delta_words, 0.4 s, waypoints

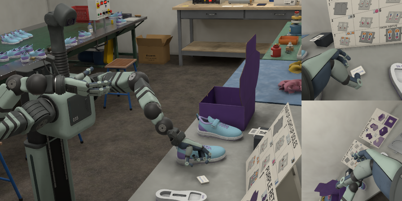R -193 389 1333, 76 -15 63, 63 35 -69, 81, tips 13 -10 103, 18 89 104, 3 90 105, -11 90 102. L 136 780 1403, 16 81 -57, -96 -1 -28, 32, tips 13 -9 91, 13 -70 92, 5 -36 63, -8 -34 56. Base. Camera 843, -2 34 94, 100 6 0

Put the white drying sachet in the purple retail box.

R right 0 tipaway 0 L right 12 down 61 near 3 cw 1 open 1t500500500i500500500m500500500r500500499 B500500500
